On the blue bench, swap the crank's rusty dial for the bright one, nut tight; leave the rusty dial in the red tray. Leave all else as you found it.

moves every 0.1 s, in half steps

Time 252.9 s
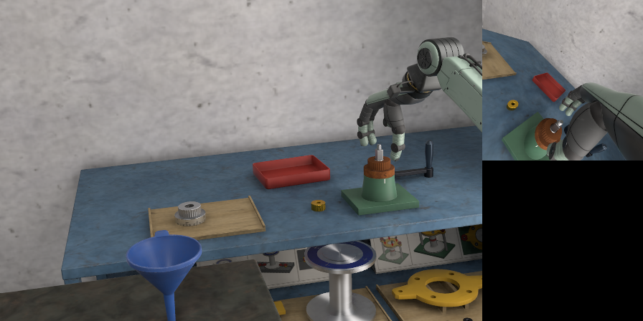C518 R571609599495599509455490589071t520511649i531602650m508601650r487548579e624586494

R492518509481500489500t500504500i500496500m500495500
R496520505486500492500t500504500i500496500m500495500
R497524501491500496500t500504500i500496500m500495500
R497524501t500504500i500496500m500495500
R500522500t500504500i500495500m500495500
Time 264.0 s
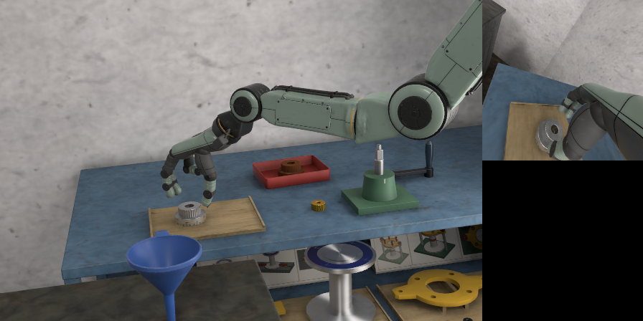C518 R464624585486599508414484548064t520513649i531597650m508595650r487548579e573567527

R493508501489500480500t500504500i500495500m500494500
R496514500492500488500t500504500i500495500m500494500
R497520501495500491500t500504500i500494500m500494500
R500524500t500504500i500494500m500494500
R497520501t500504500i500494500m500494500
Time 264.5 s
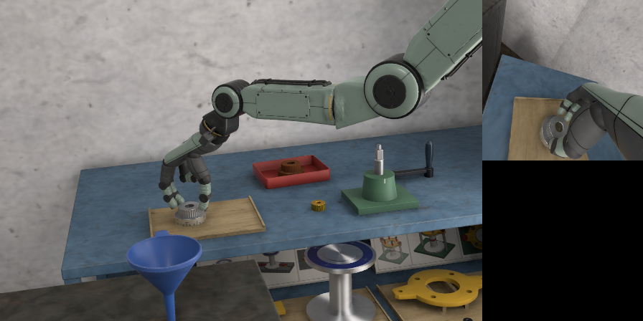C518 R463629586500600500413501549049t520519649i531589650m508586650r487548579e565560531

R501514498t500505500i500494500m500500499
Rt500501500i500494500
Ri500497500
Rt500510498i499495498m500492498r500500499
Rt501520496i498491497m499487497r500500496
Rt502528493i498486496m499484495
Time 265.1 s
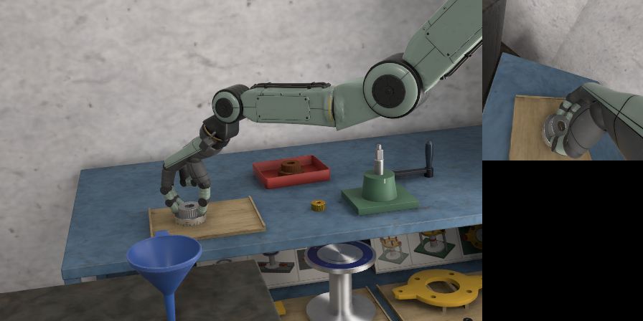C518 R463631585500600500413500549042t519523649i531584650m508585650r487548579e565560531

Rr500500496
Rr500500497
Rm500485495r500500497
Rt502526494r500500497
R502496501r500501497
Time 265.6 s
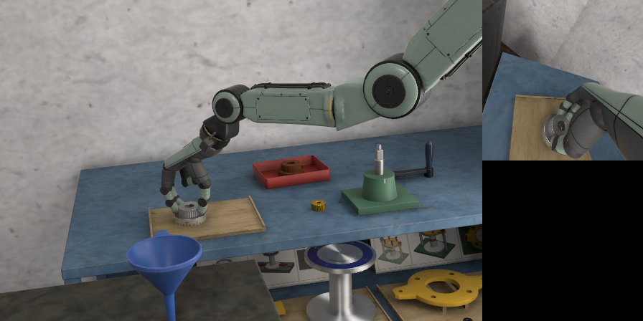C518 R463631585500600500413500549041t520524648i531583650m508584650r487548573e565560531

R502476501
R504452502r500501497
R520436504501504503500
R543434506500508500500
R568444508500512500500r500502499
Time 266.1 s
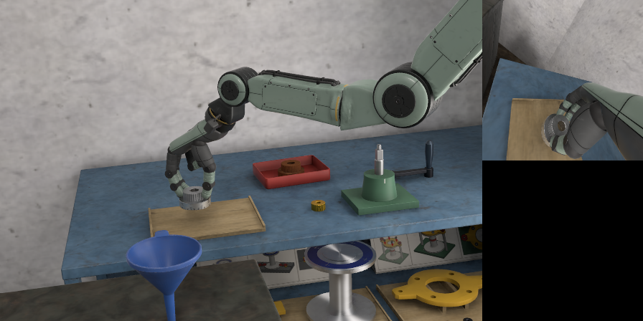C518 R468621586500600500414500551041t520524649i531583650m508584650r487550569e570564529

R586454514500516500500
R597462512498518499500
R597460514499518497500
R597460512499516497500
R599458513501516498500
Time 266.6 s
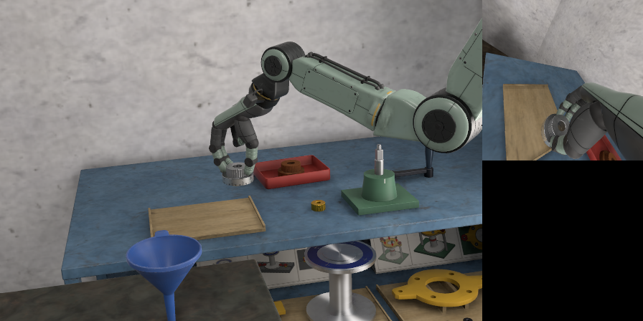C518 R494610589499600500423500564041t520524649i531583650m508584650r487552568e587575523

R599460513501518498500
R598460515499518497500
R598460515499518497500
R598460515499518497500
R599460513499518497500
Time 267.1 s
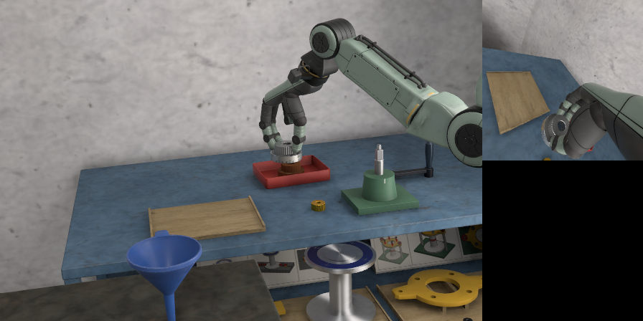C518 R518601593499600500434499575041t520524649i531583650m508584650r487552568e600580519

R599460513500518500500
R601462514500518500500
R600466516499516497500
R602480516499514497500
R603494515499514497500
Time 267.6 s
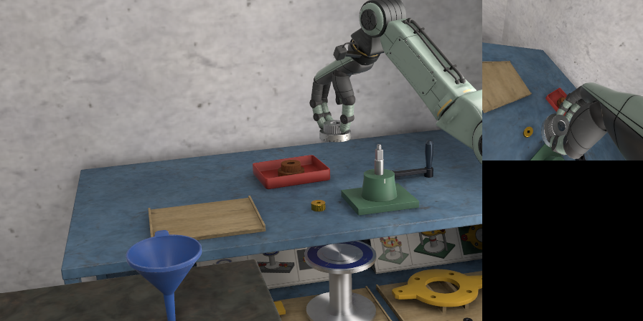C518 R548592597499600500448500585041t520524649i531583650m508584650r487552568e610583515

R595506511499510497500
R583512510501508498500
R560512509
R537506505501504498500
R520502504
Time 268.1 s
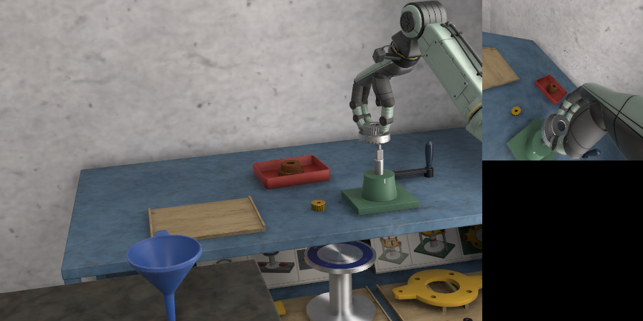C518 R568596599499600500454500589041t520524649i531583650m508584650r487552568e617585509

R510498502
hold
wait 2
R500496500
hold
hold
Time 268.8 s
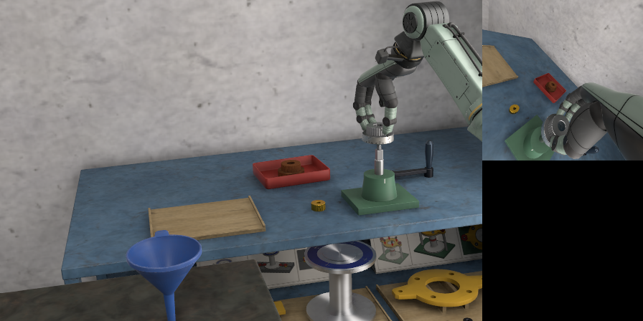C518 R569596599500600500455500589041t520524649i531583650m508584650r487552568e617585509

R504510502
R505526502
R504534500
R503536499
R501530498
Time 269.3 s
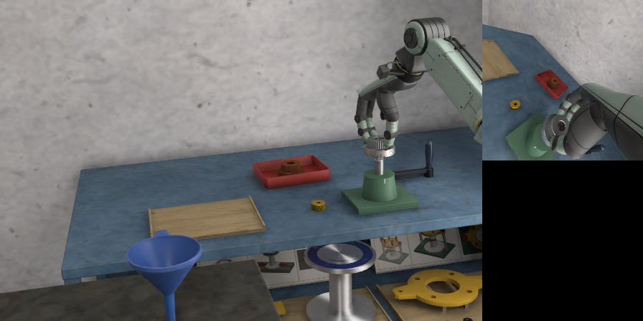C518 R570605600500600500455500589041t520524649i531583650m508584650r487552568e619585505

R501524498
R501522498
R500520500
R500524500
R501528498
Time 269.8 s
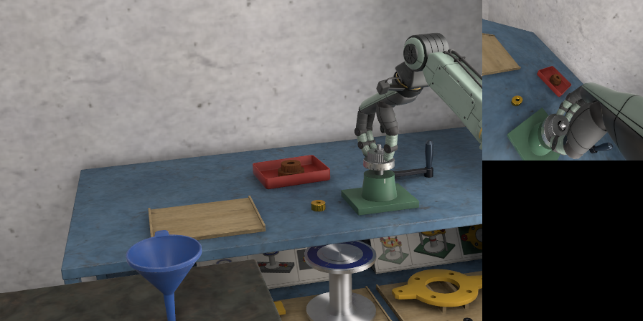C518 R570612600500600500455500589041t520524649i531583650m508584650r487552568e620585502

R501526498
R501518498
Rm500486496r499500499
R500498500
R500498500
hold
R500502500t501520496i498490498m500489497
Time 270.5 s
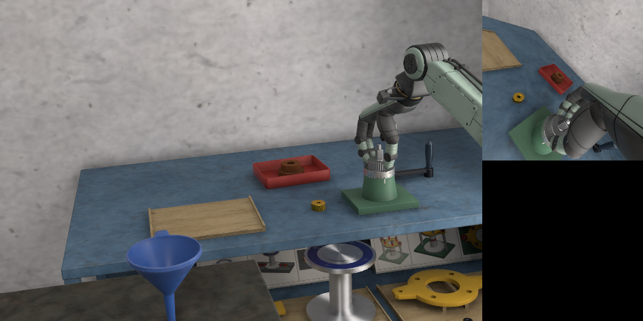C518 R570616600500600500455500589041t520523649i531583650m508584650r486552567e621586500

Rt500507499i499497499m500496499
R501500498502500501500t500499500i500501500m500501500
hold
R500494500i500501500m500501500
R500478500t500499500
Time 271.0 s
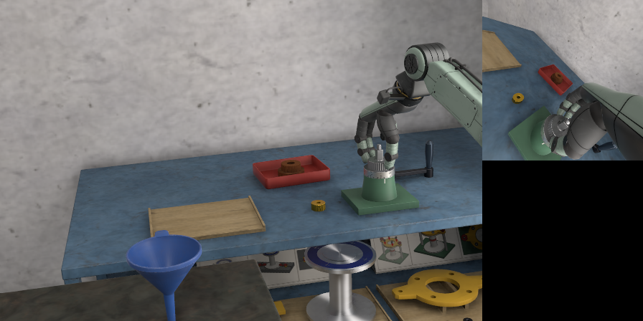C518 R570615600500600501455499589045t520521649i531585650m508586650r486552567e621586500

R502462501502500501500t500497500i500503500m500503500
R511460509505504502500t500495500i500507500m500507500r500499504
R521468522511508505500t500498500m500506500r500499506
R534484537521512507500t500501500m500503499r501499506
R544500550526516509500r501499507
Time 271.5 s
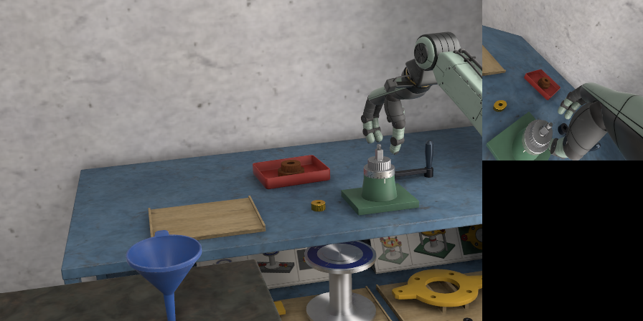C518 R574607605496599510460489591054t520518649i531592650m508592650r486550573e622586499

R550512555531518509500t500502500r500499506
R551522557531518509500r500498505
R554538561529518508500r500499503
R553550563529518508500
R548558556525516507500
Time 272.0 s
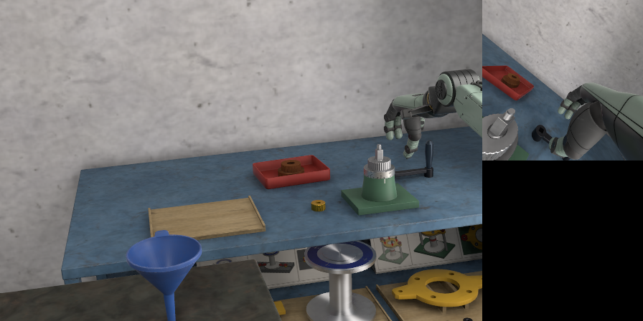C518 R589616624491592539479460589052t520520649i531592650m508592649r487548580e624586493

R542554545520512504500
R529540533514508504500
R518526519508504501500
R509516510504502500500
R506508507
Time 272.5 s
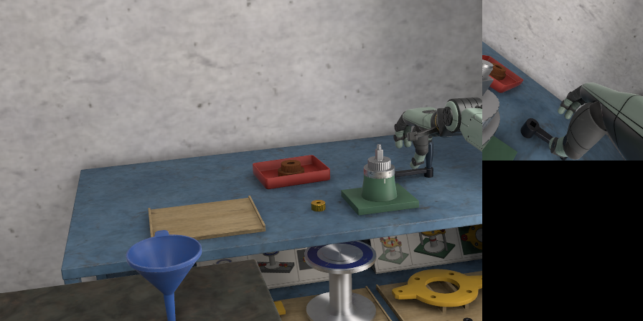C518 R595624631491588547484452586052t520520649i531592650m508592649r487548580e623586494

R503504503502502501500
hold
hold
hold
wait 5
R498504504490500498500t500504500i500497500m500497500
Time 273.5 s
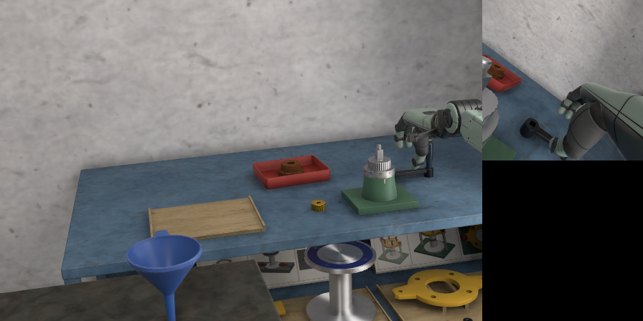C518 R595624631491587548485451586052t520520649i531592650m508592649r487548580e623586494

R499510508479500497500t500505500i500495500m500496500
R499512513473500497500m500496500
R499516513467500496500t500504500i500495500m500496500
R496516514463500495500t500504500i500495500m500496500
R496514514463500495500i500495500m500496500
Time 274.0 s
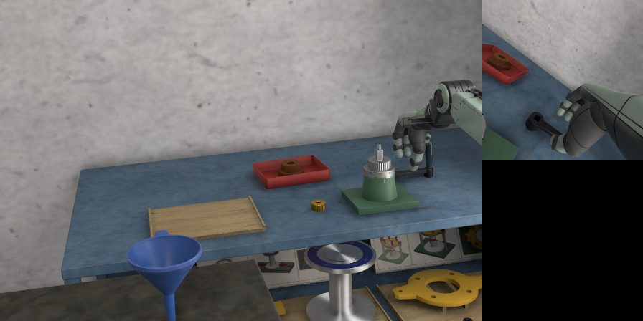C518 R594629633494597523484476596040t520526649i531585650m508586649r487548580e621585507

R497512512467502496500t499504500i500495500m500496500
R498514510473502497500t499504500i500495500m500496500
R499516506479500497500t500504500i500495500m500496500
R500518504487500499500t500505500i500495500m500496500
R501522503495500498500t500505500i500495500m500496500
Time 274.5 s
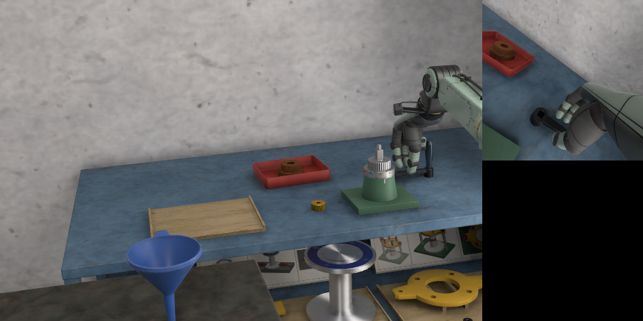C518 R594633635497600500484499599027t519532649i531577650m508580649r487548580e619583521

R500524500t500505500i500495500m500496500
R498516499t500504500i500495500m500496500
Rt500505500i500495500m500496500
Rt500505500i499500500m500496501
Rt500502500m500496501
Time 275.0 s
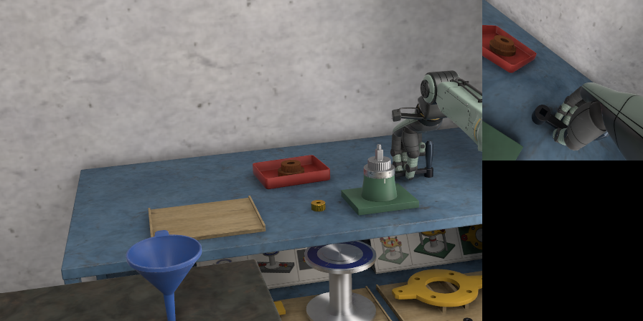C518 R594636635498600500484500599016t520538649i532572651m508574649r487548580e619582521

Rt500499499m500495500
Rt500505499i500496499m500497499
Rt501516495i499491497m499493496r500500497
Rt502526492i498487496m499490495r500500496
Rt503528490i498486495m499488494
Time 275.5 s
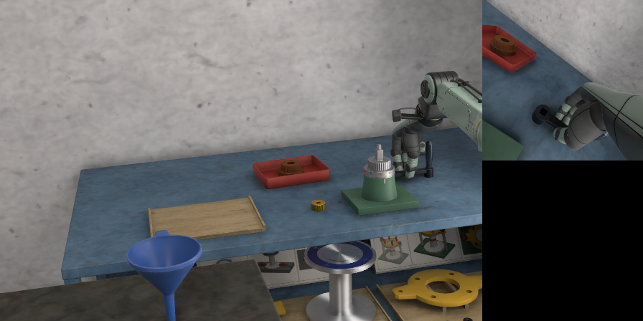C518 R594637635498600500484500599012t519540648i530572650m508571650r487549577e619582521

Rr500500497
R502496501t503526490r500500497
R500476500r500500497
R498454499r500501497
R495436491r500501497
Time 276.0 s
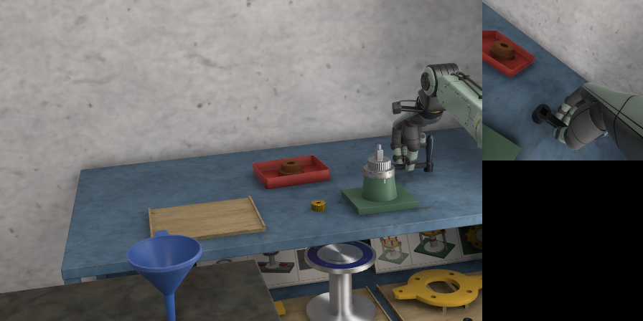C518 R594631634498600500484500599011t519541648i531571650m508572650r487549572e619583521

R493428477
R485422459502500496500r500501497
R478420445502500495500
R475420437502500495500
R476418435501500494500r500501498
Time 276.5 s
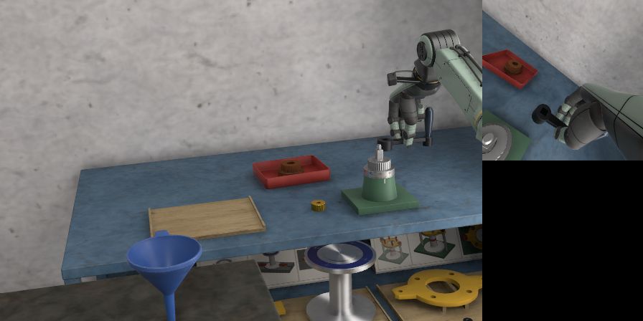C518 R589610621501600503484498599011t519541648i531571650m508572650r487550569e619584514

R476418435501500494500
R475424437500500496500
R475452437500500496500
R478482440
R483502453499500497500
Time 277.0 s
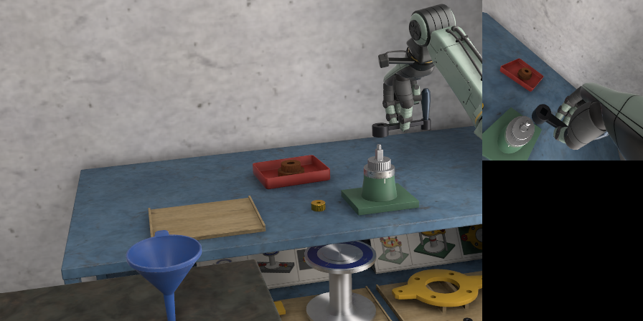C518 R583598604505600504484497599011t519541648i531571650m508572650r487551567e619585506

R491510472
R495510487
R496504494500500500500
hold
hold
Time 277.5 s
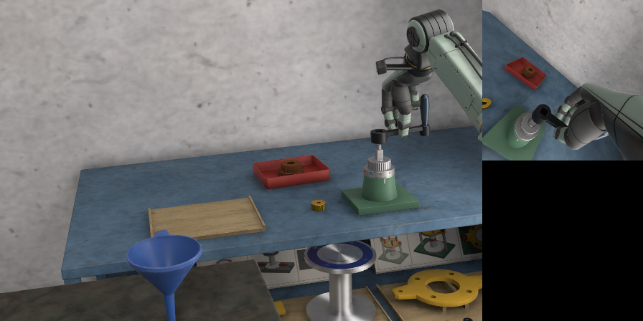C518 R582600602506600504485497599011t519541648i531571650m508572650r487551567e620585502

hold
hold
hold
R500502500499500502500
R500504500
R503506499499500502500
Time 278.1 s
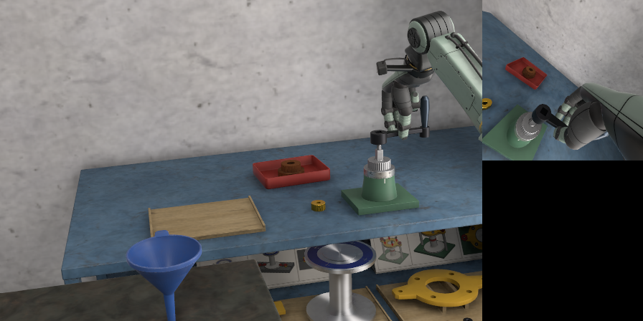C518 R582601602505600503484497599011t519541648i531571650m508572650r487551567e620585502

R503506499t504526490i497486495r500501500
R500506500
R500508500
R501510498
R501508498
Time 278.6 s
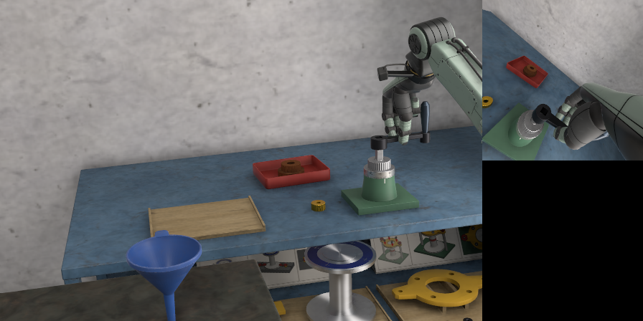C518 R582604602504600503485498599011t520541648i531572650m508572650r487552567e621586501

R500506500
R500504500
R502502501
R502502501
hold
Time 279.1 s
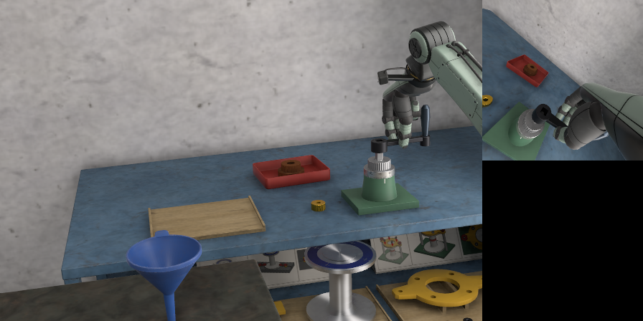C518 R582606602504600503484498599011t520541648i531572650m508572650r487552567e621586500

R499498502
R497496501
R496496498
R497498497
hold
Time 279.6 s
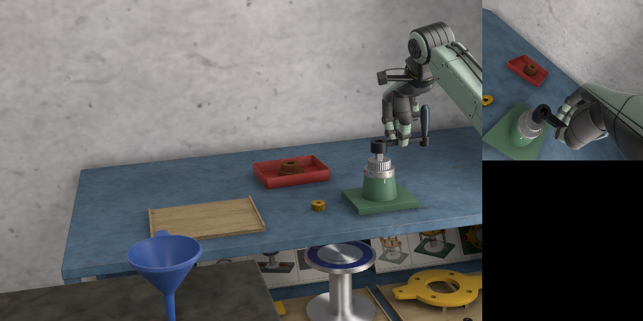C518 R582606602504600503485497599011t519541648i531572650m508572650r487552567e621586500

R502498496
hold
R502498501
R504500502
R502500501
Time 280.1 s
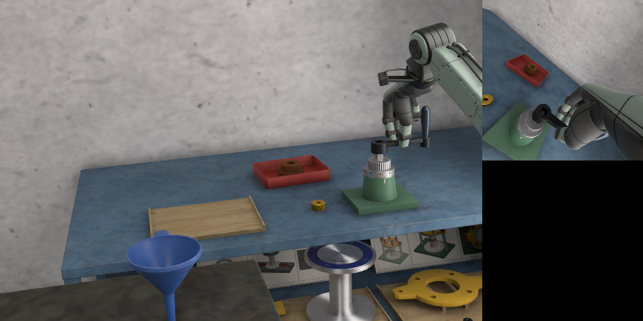C518 R582606602504600503485497599011t520541648i531572650m508572650r487552567e621586499

R498500499
hold
hold
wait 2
R500498500
hold
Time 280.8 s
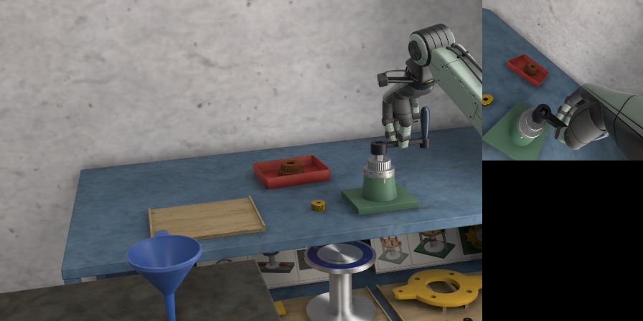C518 R582607602504600503485497599011t520541648i531572650m508572650r487552567e621586499

hold
hold
R500502500
R500508500
R501512498
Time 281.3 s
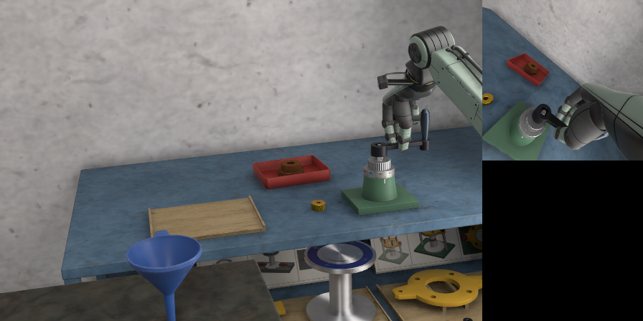C518 R582608602504600503484497599011t520541648i531572650m508572650r487552567e622586499

R501512498
R500510500
R500508500
hold
hold
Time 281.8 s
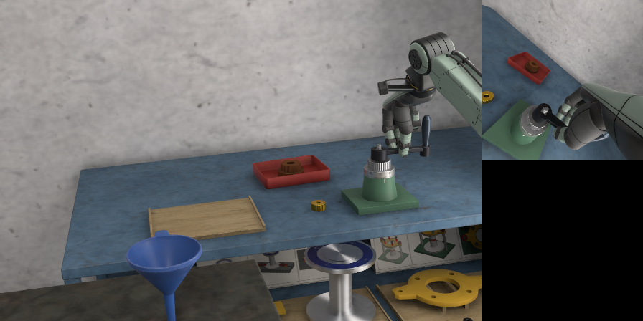C518 R582611602504600503485497599012t520541648i531572650m508572650r487552567e622586498

hold
R498500499t503519493i498489496m499491495
Rt501507498i499496499m500497499
Rt500499500i500501500m500501500
R500494500502500501500
R501478498i500501500m500501500
R499462497500498500500t501500500i500501500m500501500
R492454499502496501500t500498500i500503500m500503500
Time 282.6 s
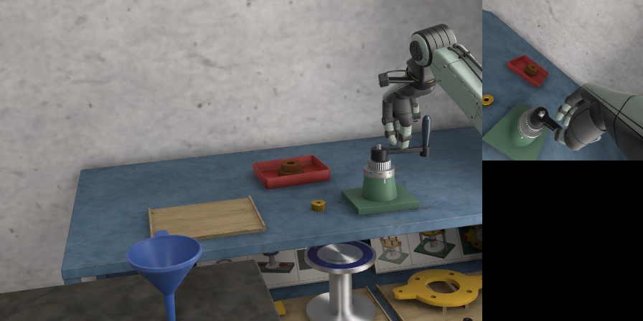C518 R582605601503600505484496599015t520539649i531574650m508574650r487552567e622586499

R484458497505492502500t500494500i500506500m500506500r500498505
R466474492510482507500t500491500i500509500m500509500r500498506
R453488488516476509500t500489500i500510500m500511500r500499506
R447496486518472510500t500488500i500511500m500511500r500499507
R446498485519472511500t500488500i500511500m500511500r500499506
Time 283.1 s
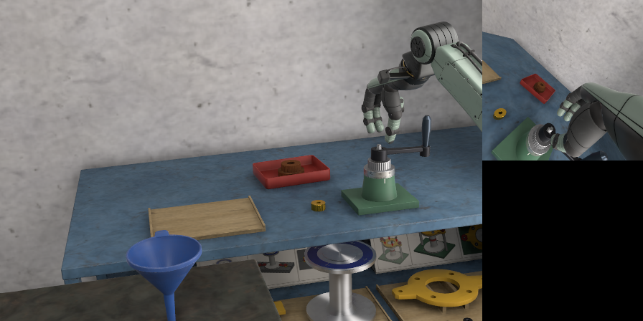C518 R570599599495598517465482592043t519525649i531588650m508588650r487550576e623586495

R445506487519472513500t500489500i500511500m500511500r500498505
R440514487519470513500t500492500
R437532485519470511500
R435552484518472510500
R437568485515476511500
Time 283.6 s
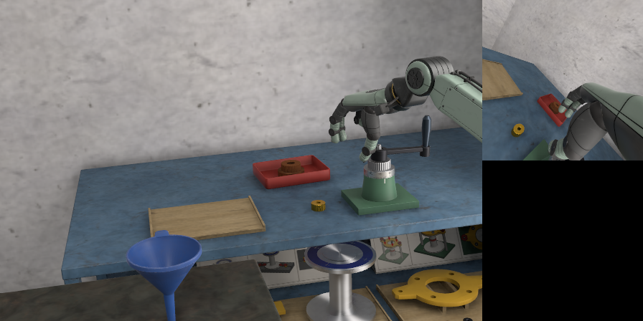C518 R553607596480593530445464575062t519516649i531597650m508597650r487548579e628585488

R440576487515478511500
R448574488513480510500
R457564490509484508500
R470546493507490505500
R482530496505494504500
